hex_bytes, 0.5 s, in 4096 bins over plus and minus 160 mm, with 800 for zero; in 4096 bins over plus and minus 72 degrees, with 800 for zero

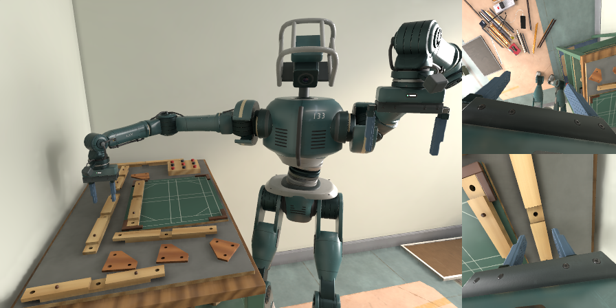R -462 450 992, 0 100 0, -98 0 -19, 52. L 348 163 597, 0 100 0, -95 0 30, 110. Base. Camera 529, 0 28 96, 100 1 0

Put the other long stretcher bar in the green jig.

80C8048D1800800800862800800800800800800000800800800
